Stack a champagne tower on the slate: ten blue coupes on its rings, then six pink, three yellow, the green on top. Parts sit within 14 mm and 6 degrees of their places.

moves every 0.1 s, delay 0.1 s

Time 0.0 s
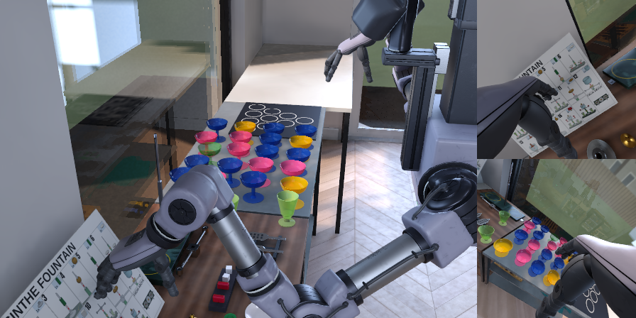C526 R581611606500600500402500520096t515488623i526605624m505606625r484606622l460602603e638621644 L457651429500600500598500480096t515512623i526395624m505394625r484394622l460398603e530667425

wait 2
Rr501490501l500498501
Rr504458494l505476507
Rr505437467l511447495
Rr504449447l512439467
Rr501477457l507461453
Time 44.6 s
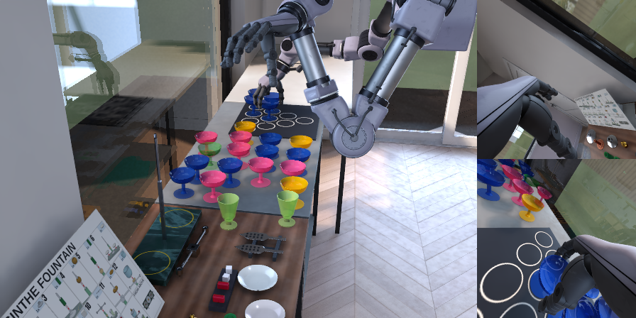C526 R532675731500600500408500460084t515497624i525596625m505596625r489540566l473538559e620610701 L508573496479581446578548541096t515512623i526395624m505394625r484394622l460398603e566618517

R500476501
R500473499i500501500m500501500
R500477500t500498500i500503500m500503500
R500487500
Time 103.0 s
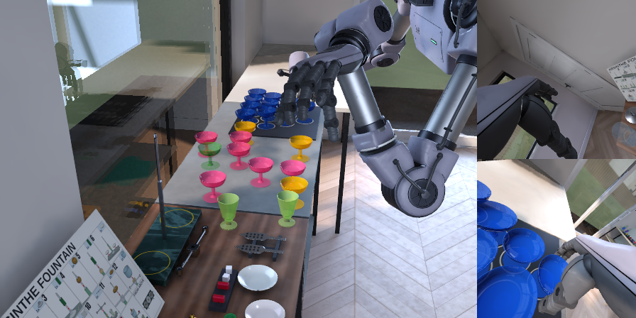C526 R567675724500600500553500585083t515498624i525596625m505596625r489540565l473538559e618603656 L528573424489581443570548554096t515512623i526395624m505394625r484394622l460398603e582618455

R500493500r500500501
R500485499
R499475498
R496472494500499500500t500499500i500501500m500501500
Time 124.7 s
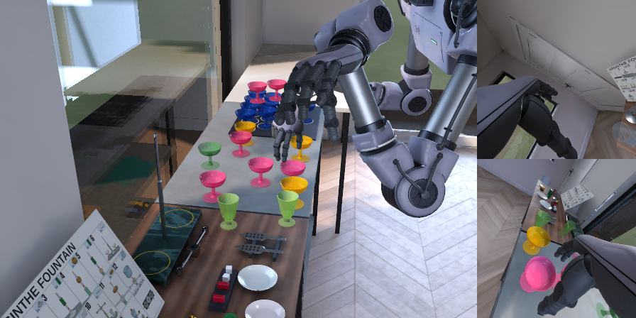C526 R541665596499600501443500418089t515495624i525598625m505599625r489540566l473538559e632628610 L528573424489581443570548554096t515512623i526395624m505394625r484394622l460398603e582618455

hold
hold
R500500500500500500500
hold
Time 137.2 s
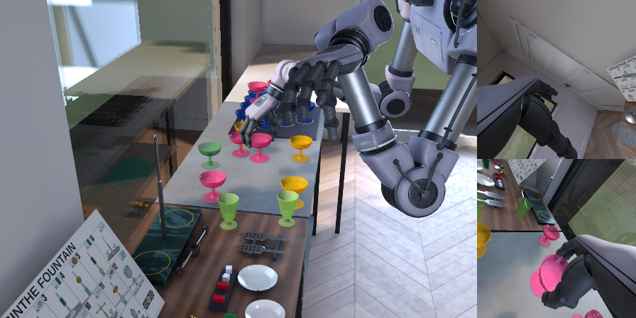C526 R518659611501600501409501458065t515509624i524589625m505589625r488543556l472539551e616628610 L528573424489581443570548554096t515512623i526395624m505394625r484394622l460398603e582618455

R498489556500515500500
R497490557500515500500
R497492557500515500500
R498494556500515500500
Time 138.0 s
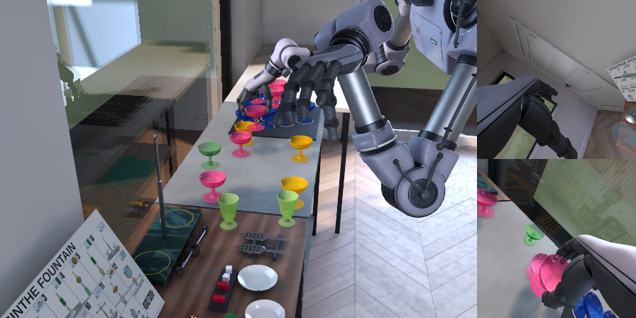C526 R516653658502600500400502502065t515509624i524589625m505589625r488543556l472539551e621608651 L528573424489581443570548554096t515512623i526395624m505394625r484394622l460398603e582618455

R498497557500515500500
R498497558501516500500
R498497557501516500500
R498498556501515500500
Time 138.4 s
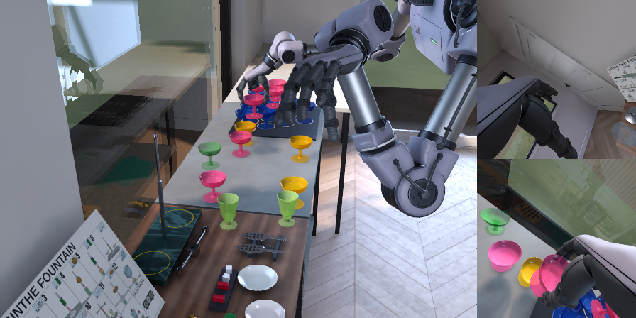C526 R515652682501600500403501524065t515509624i524589625m505589625r488543556l472539551e619600659 L528573424489581443570548554096t515512623i526395624m505394625r484394622l460398603e582618455

R498498554501515500500
R498499549501513500500
R499501542501510500500
R501508531
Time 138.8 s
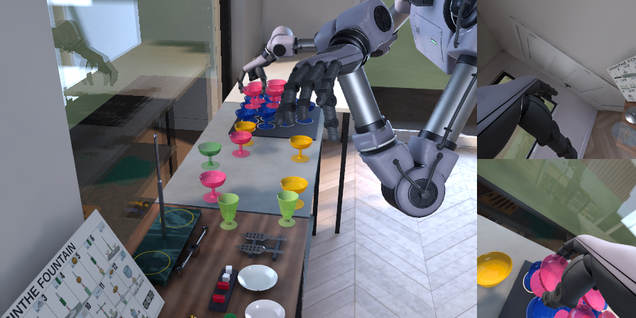C526 R515651704501600499410501543065t515509624i524589625m505589625r488543556l472539551e612596661 L528573424489581443570548554096t515512623i526395624m505394625r484394622l460398603e582618455

R503514521500502500500t501511500i500494500m500494500l500501500
R503515511t500504500i500498500m500498500
R502512505501500500500t500499500i500501500m500501500l500499500
R501507501l500499500
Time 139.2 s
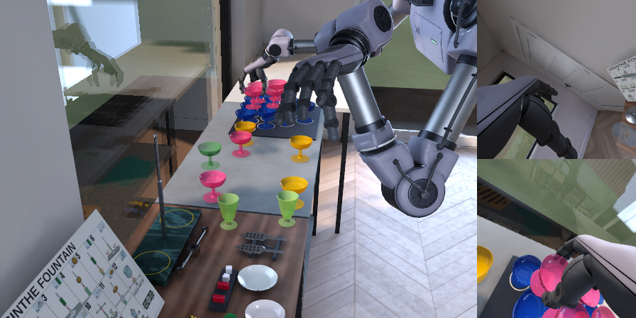C526 R516656713501600499411501546066t515508624i524589625m505590625r488543556l472540551e606597660 L528573424489581443570548554096t515512623i526395624m505394625r484394622l460398603e582618455

R501503500i500501500m500501500
Rt500499500i500501500m500501500
Rt500497500i500503500m500503500
Rt500491500i501506500m500506500r500499503l500499502
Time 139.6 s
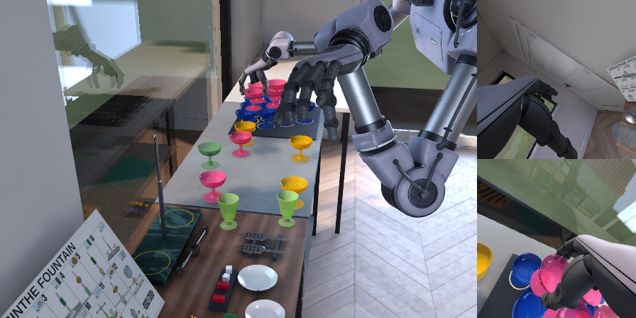C526 R516657713501600500411501545070t515506624i525591625m505591625r488543556l472539551e606597659 L528573424489581443570548554096t515512623i526395624m505394625r484394622l460398603e582618455

Rt500491500i501506500m500506500r500499505l500499504
Ri500503500r500499505l500500506
Rt500498500m500500501r500499505l500499505
Ri500499500m500499500r500499505l500499504
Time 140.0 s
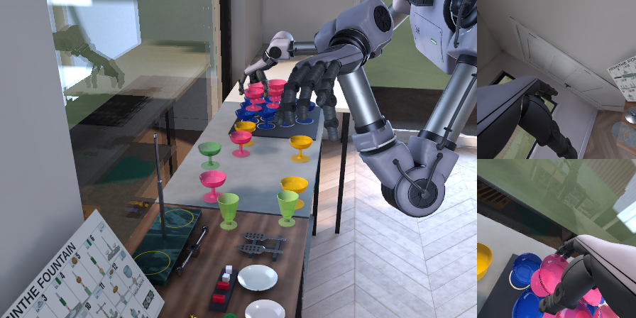C526 R516657713501600500411501545085t515498624i525597625m505598625r488541561l473538556e606598659 L528573424489581443570548554096t515512623i526395624m505394625r484394622l460398603e582618455

Rr500499504l500499503
hold
hold
R500493500
R500485499
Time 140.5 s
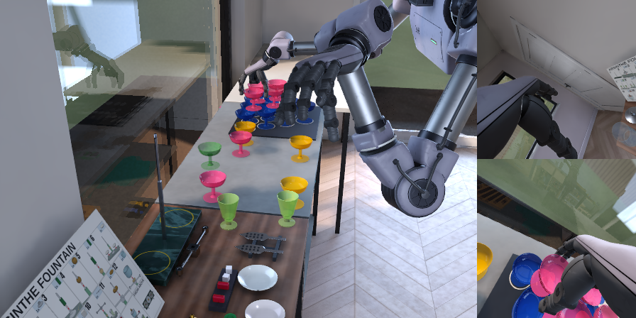C526 R516657713501600500411501545084t515498624i525596625m505596625r489540566l473537559e606597660 L528573424489581443570548554096t515512623i526395624m505394625r484394622l460398603e582618455

R499475498
R498472493500499500500t500499500
R494480477500493500500t500497500i500502500m500502500
R491493459499486501500
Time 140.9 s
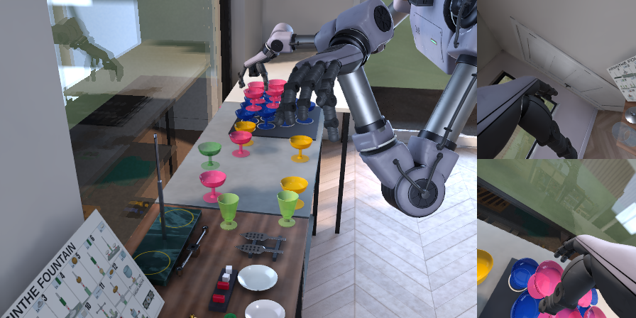C526 R515648711501600500411501545084t515497624i525596625m505596625r489540566l473537559e609594663 L528573424489581443570548554096t515512623i526395624m505394625r484394622l460398603e582618455

R488501447499482501500
R487502445499481500500
R486503446500481500500
R487504447500481500500
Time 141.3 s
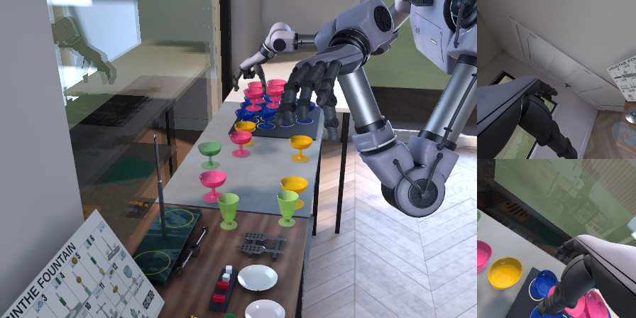C526 R511647692500600500403500524089t515495624i525598625m505598625r489540566l473537559e612596662 L528573424489581443570548554096t515512623i526395624m505394625r484394622l460398603e582618455

R487507446499481500500
R487508446499482500500
R487509447499482500500
R487509447500482500500
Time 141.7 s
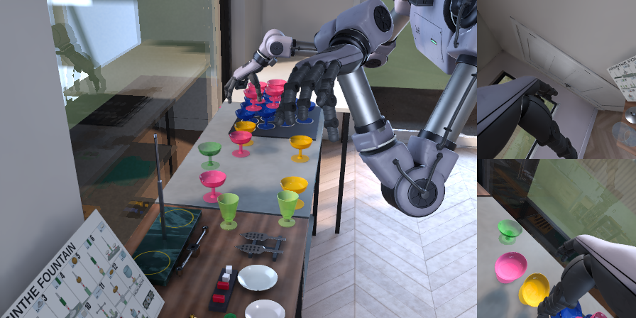C526 R505649670500600500400500497089t515495624i525598625m505598625r489540566l473537559e609605653 L528573424489581443570548554096t515512623i526395624m505394625r484394622l460398603e582618456

R487509447500482500500
R487509447499482500500
R487509448499482500500
R487509447500481500500
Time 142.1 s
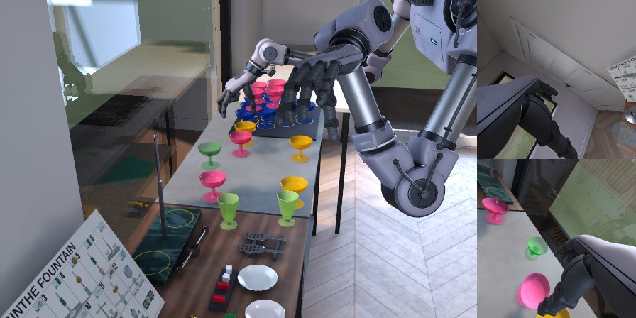C526 R500653648500600500404500471089t515495624i525598625m505598625r489540566l473537559e601614640 L528573424489581443570548554096t515512623i526395624m505394625r484394622l460398603e582618456

R488509446500481500500
R487509447500482500500
R487510446500482499500
R487509447500482499500
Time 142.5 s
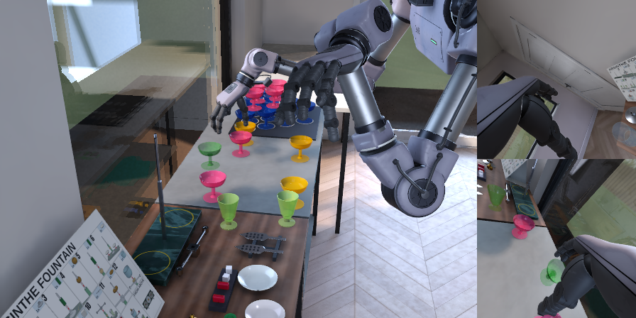C526 R495657626500600500415500447089t515495624i525598625m505598625r489540566l473537559e592619624 L528573424489581443570548554096t515512623i526395624m505394625r484394622l460398603e582618456

R487509448500482500500
R487509447499481500500
R488509447499482500500
R487508447500482500500
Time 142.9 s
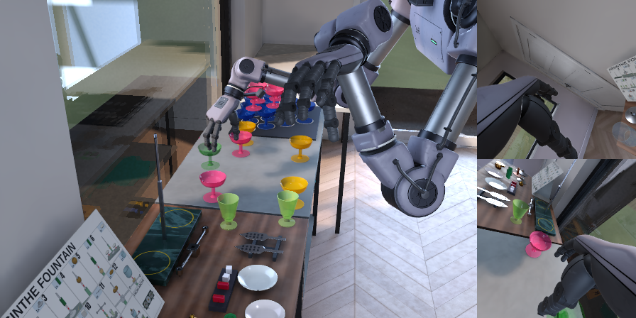C526 R489661604500600500432500426089t515495624i525598625m505598625r489540566l473537559e581620607 L528573424489581443570548554096t515512623i526395624m505394625r484394622l460398603e582618456

R488509450500482500500
R489508454500482500500
R492506465500486500500
R494504475500490500500
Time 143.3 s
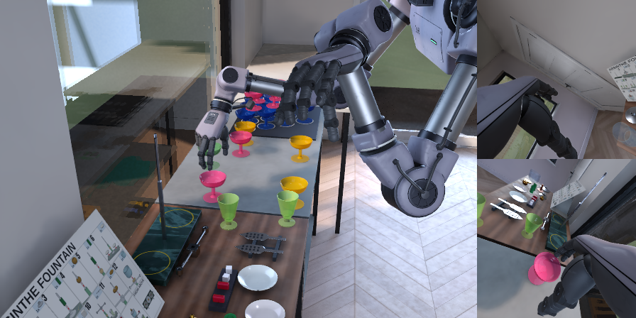C526 R484665583500600500454500411089t515495624i525598625m505598625r489540566l473537559e571615593 L528573424489581443569548554096t515512623i526395624m505394625r484394622l460398603e582618456

R497502487500494500500
hold
hold
hold
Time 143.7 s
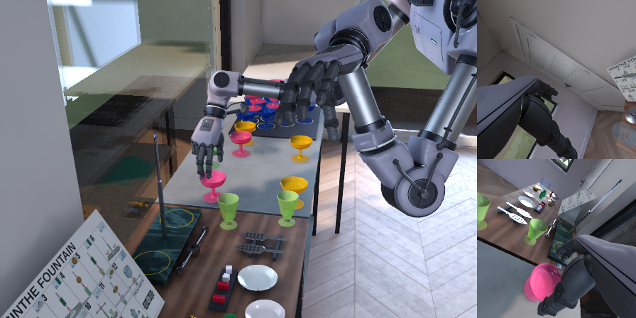C526 R482666576500600500463500407089t515495624i525598625m505598625r489540566l473537559e567612589 L528573424489581443570548554096t515512623i526395624m505394625r484394622l460398603e582618455

R500514501
R500526500t500503500i500497500m500498500
R500526500t500507500i499493500m500495500
R499518500m500495500
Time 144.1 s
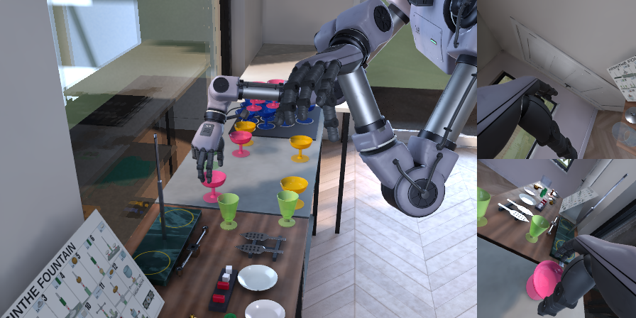C526 R483671576501600500463500407088t515495624i525597625m505598625r489540566l473537559e566611589 L528573424489581443570548554096t515512623i526395624m505394625r484394622l460398603e582618455

R500509501t500506500i499493500m500495500
R501504500t500506500i499493500m500495500
Rt500506500i499493500m500495500
Rt500506500i499494500m500495500
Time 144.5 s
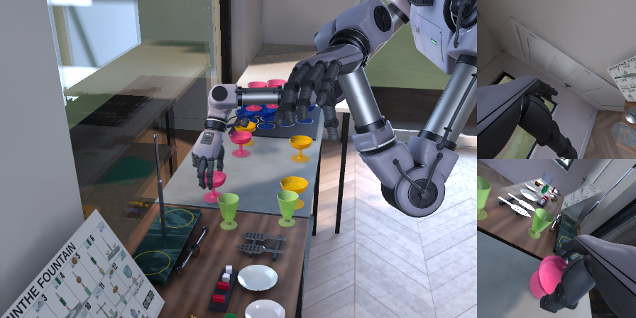C526 R482676576500600500463500407072t515503624i524588625m505591625r489540566l473537559e566611590 L528573424489581443570548554096t515512623i526395624m505394625r484394622l460398603e582618455

Rt500501500i500499500m500495500
Rm500495500
Rt501507501i500496501m500499500
Rt501514501i499494501m500497500r500500497l500500498
Rt501519499i499491500m500495499
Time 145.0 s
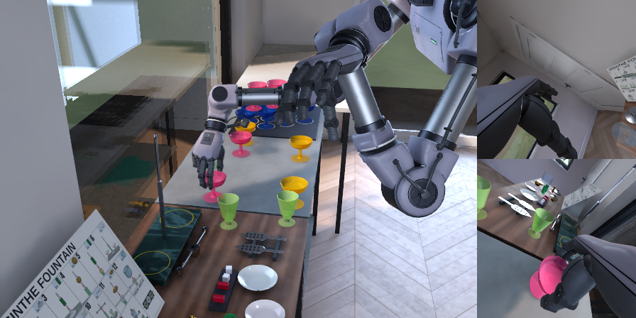C526 R482676576500600500463500407068t515504624i524587625m505587625r489540566l473537559e566611590 L528573424489581443570548554096t515512623i526395624m505394625r484394622l460398603e582618455

R500498500t501517499m500493499r500500497l500500497
R500490500t501515499r500500497
R499480500i499490500l500500498
R499469500r500500497l500500498
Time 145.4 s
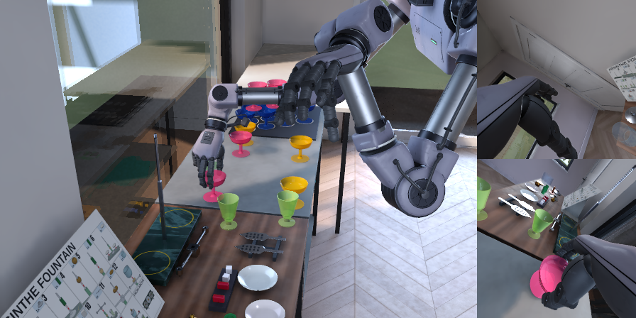C526 R483675576500600500463500407065t515507624i524587625m505588625r489540562l473537557e566611589 L528573424489581443570548554096t515512623i526395624m505394625r484394622l460398603e582618455

R500464500
R500474500r500501497l500500498
hold
Rr500501498l500501498
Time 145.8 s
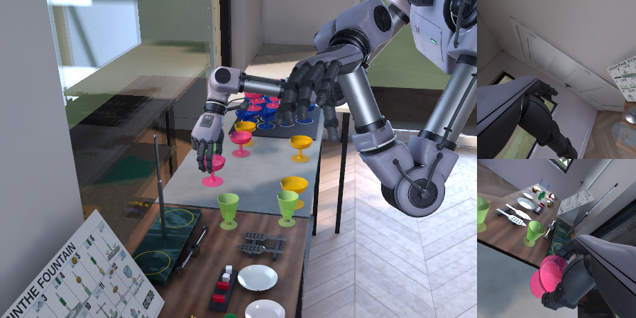C526 R482662576500600500463500407065t515507624i524587625m505588625r489540559l473537554e567612589 L528573424489581443570548554096t515512623i526395624m505394625r484394622l460398603e582618455

hold
Rr500501499l500501498
hold
B499497500
Rr500501499l500501499 B495489500
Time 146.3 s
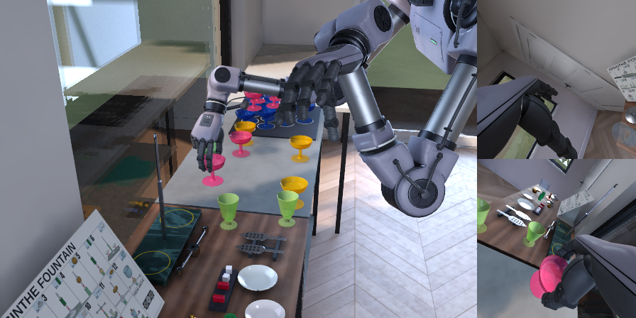C526 R482662576500600500463500407065t515507624i524587625m505588625r488542557l473538552e567612589 L528573424489581443570548554096t515512623i526395624m505394625r484394622l460398603e582618455

B490476500
B485463500
B481453500
B477445500
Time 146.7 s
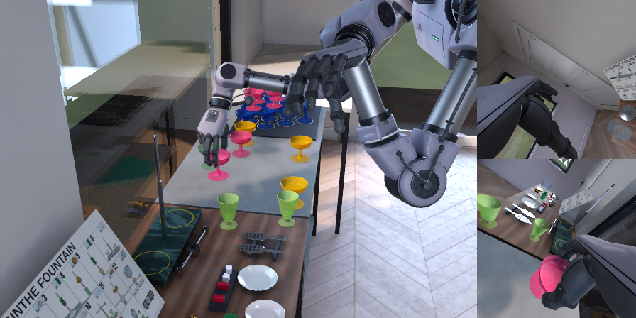C526 R487662587500600500463500407065t515507624i524587625m505588625r488543556l472539551e571612597 L533573435489581443570548554096t515512623i526395624m505394625r484394622l460398603e585618464

B475440500
B475439500
B476443499
B478448499
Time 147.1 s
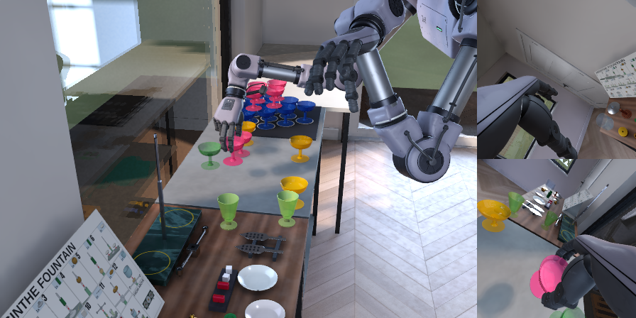C526 R498662611500600500463500407065t515507624i524587625m505588625r488543556l472539551e582612621 L544573459489581443570548554096t515512623i526395624m505394625r484394622l460398603e596618487

B482457500
B487468500
B492479500
hold
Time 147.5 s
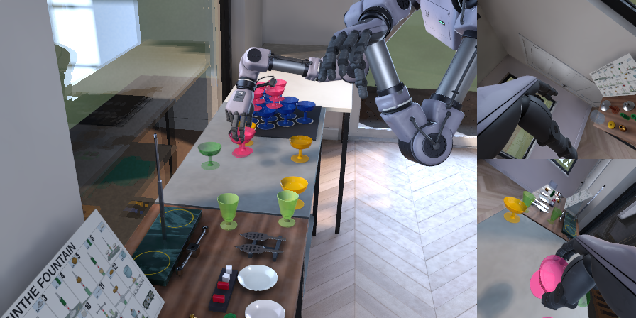C526 R506662628500600500463500407065t515507624i524586625m505588625r488543556l472539551e590612640 L552574476489581443570548554096t515512623i526395624m505394625r484394622l460398603e604618506

hold
hold
hold
hold
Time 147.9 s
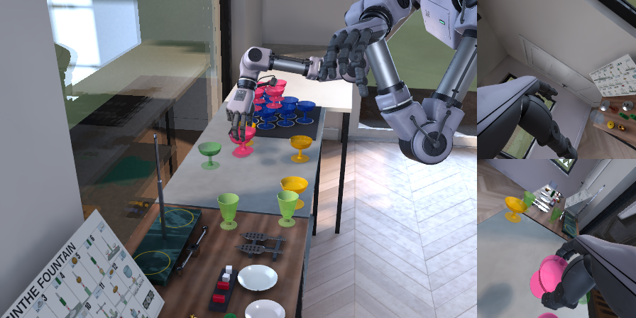C526 R506662629500600500463500407065t515507624i524587625m505588625r488543556l472539551e591612641 L552573477488581443570548554096t515512623i526395624m505394625r484394622l460398603e605618508

hold
R500498500
R501487502500499500500
R503475506
R510470519500498500500
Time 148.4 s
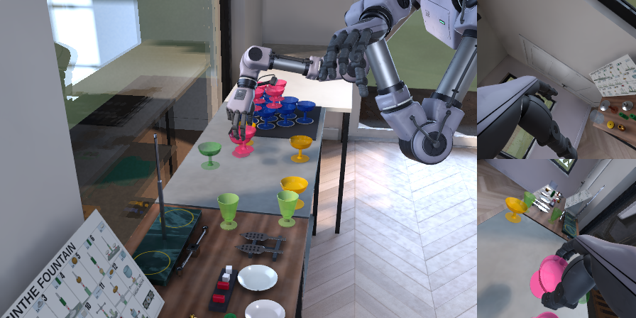C526 R506660629500600500463500407065t515507624i524587625m505588625r488543556l472539551e591612642 L552573477488581443570548554096t515512623i526395624m505394625r484394622l460398603e605618508

R518473533
R523479544500498499500
R525484547500498499500
R525486548500497500500
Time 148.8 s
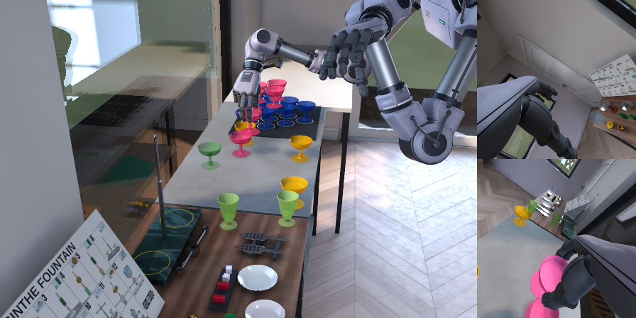C526 R513649641500600500465500406065t515507624i524587625m505588625r488543556l472539551e595615651 L552573477488581443570548554096t515512623i526395624m505394625r484394622l460398603e605618508

R526487549
R525487548500498499500
R526487548500498499500
R526487549499498499500
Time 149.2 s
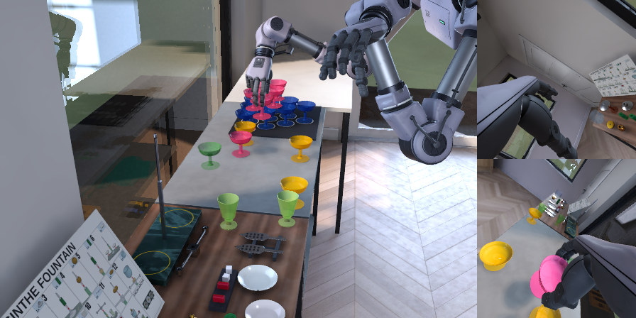C526 R525643663500600501469501405065t515507624i524587625m505588625r488543556l472539551e606615676 L552573477488581443570548554096t515512623i526395624m505394625r484394622l460398603e605618508

R526488549499498500500
R525488548500498500500
R525487548500497500500
R525488549
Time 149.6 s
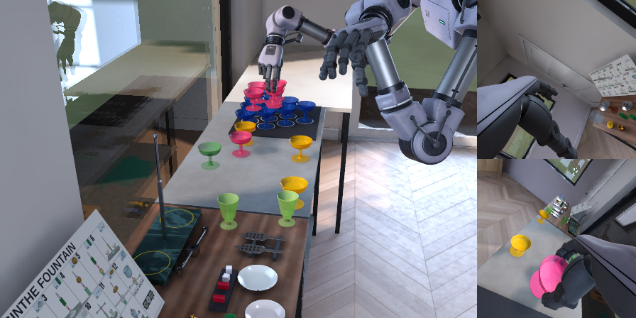C526 R536637683500600501472501404065t515507624i524587625m505588625r488543556l472539551e618606699 L552573477488581443570548554096t515512623i526395624m505394625r484394622l460398603e605618508

R525489548500498499500
R527492549500498499500
R526494549500498500500
R526499549500498500500
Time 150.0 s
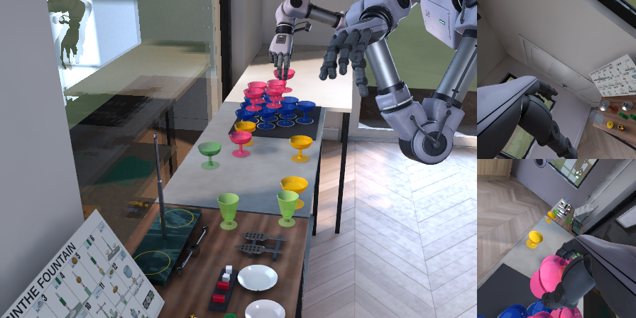C526 R545634701501600501475501403065t515507624i524587625m505588625r488543556l472539551e626595713 L552573477488581443570548554096t515512623i526395624m505394625r484394622l460398603e605618508

R525505547500498500500
R522518541500498500500
R517531533500498500500
R511538521500498500500
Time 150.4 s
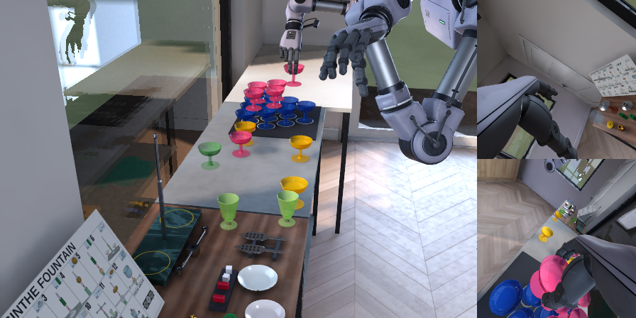C526 R555636720500600500478500403065t515507624i524586625m505587625r488543556l472539551e634583722 L552573477488581443570547554096t515512623i526395624m505394625r484394622l460398603e605618508

R505538512
R499533506
R495527503t501511500i500493500m500495500l500501500
R494519502t500504500i500498500m500498500
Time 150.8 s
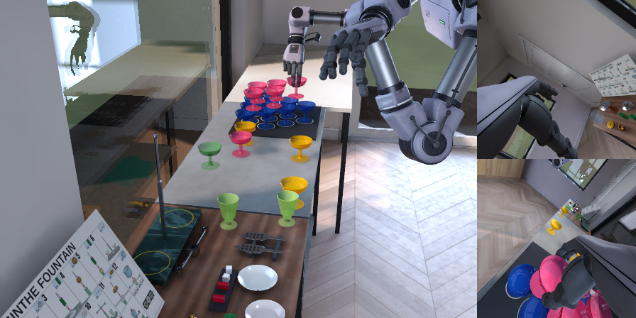C526 R558651726500600500479500402065t515507624i524586625m505587625r488543556l472539551e631591717 L552573477488581443570548554096t515512623i526395624m505394625r484394622l460398603e605618508

R495512501t500499500i500501500m500501500l500499500
Rl500499500
R499502500i500501500m500501500
Rt500499500i500501500m500501500
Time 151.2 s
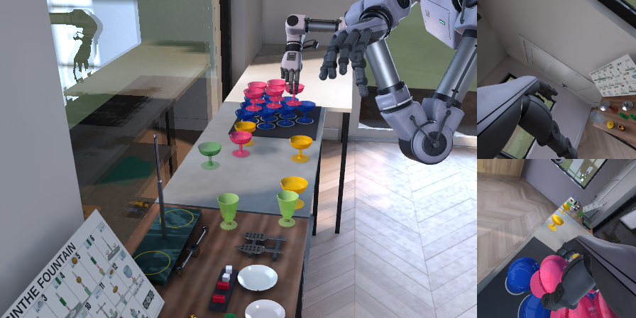C526 R556657727500600500479500402068t514505624i524588625m505589625r488543556l472539551e627595713 L552573477488581443570548554096t515512623i526395624m505394625r484394622l460398603e605618508

Rt500497500i500503500m500503500
Rt500493500i501506500m500506500r500499503l500499502
Rt501492500i501507500m500507500r500499505l500499504
Rt501495500i500504500m500504500r500499505l500499505
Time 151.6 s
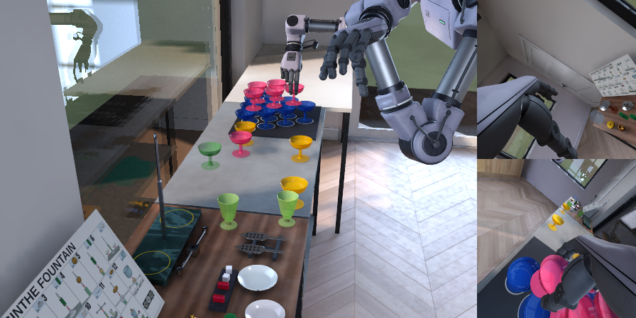C526 R556657727500600500479500402078t514501624i525593625m505593625r488542557l473539552e627595713 L552573477488581443570548554096t515512623i526395624m505394625r484394622l460398603e605618508

Rr500499505l500499505
Rr500499505l500500505
Rr500499504l500500503
Rr500499503l500500502
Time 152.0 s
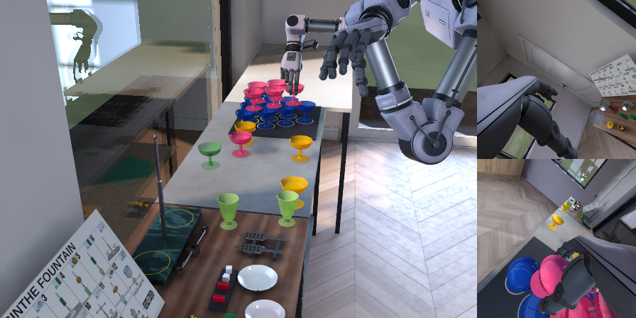C526 R556657727500600500479500402084t515497624i525596625m505596625r489541563l473538557e627595713 L552573477488581443570548554096t515512623i526395624m505394625r484394622l460398603e605618508

hold
hold
R500493500
R500484500
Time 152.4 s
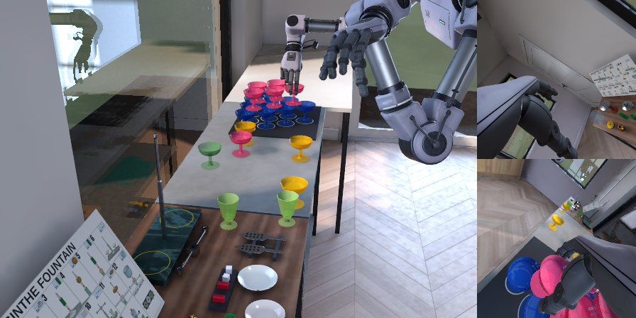C526 R556657727500600500479500402084t515497624i525596625m505596625r489540566l473538559e627595713 L552573477488581443570548554096t515512623i526395624m505394625r484394622l460398603e605618508

R499476499
R496473494i500501500m500501500
R486481480499504500500t500498500i500503500m500503500
R476491465499508500500
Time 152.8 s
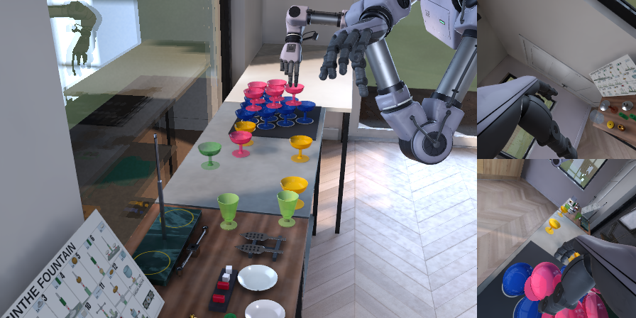C526 R555647725500600501479501402084t515497624i525596625m505596625r489540566l473538559e629591717 L552573477488581443570548554096t515512623i526395624m505394625r484394622l460398603e605618508

R470499455499509500500
R468500455500509500500
R468500455500510500500
R468501454500511501500
